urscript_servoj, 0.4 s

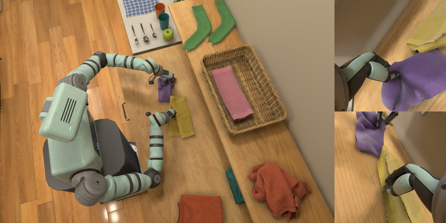R joints 52 12 -58 90 41 -84 72, 476 89 815, 4 2 -100, 88 47 4, 8, tips 13 31 104, 18 52 106, 3 51 105. L joints 29 55 -25 102 64 -70 43, 534 298 850, 4 -1 -100, -98 21 -4, 0, tips 22 -32 104, 19 -45 106, 4 -31 100. Torso joints 248. Base. Camera 358 -400 2130, 8 37 -93, 96 -29 -4
servoj([0.9105, 0.2086, -1.0080, 1.5648, 0.7154, -1.4741, 1.2518]) # right
rq_move(230) # right
set_thumb([0.013, 0.031, 0.104]) # right
set_index([0.018, 0.052, 0.106]) # right
set_middle([0.003, 0.051, 0.105]) # right
servoj([0.5071, 0.9605, -0.4330, 1.7877, 1.1091, -1.2252, 0.7576]) # left
rq_move(255) # left
set_thumb([0.022, -0.032, 0.104]) # left
set_index([0.019, -0.045, 0.106]) # left
set_middle([0.004, -0.031, 0.100]) # left
set_torso([0.248])
set_base([0.000, 0.000, 0.0000])

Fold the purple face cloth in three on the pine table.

servoj([0.9117, 0.2100, -0.9993, 1.5781, 0.7334, -1.5073, 1.2593]) # right
rq_move(232) # right
set_thumb([0.013, 0.030, 0.104]) # right
set_index([0.018, 0.049, 0.105]) # right
set_middle([0.003, 0.049, 0.105]) # right
servoj([0.5097, 0.9377, -0.4484, 1.8121, 1.0761, -1.2519, 0.8046]) # left
set_thumb([0.019, -0.070, 0.079]) # left
set_index([0.013, -0.013, 0.086]) # left
set_middle([0.005, -0.026, 0.097]) # left
set_base([0.000, 0.000, -0.0002])
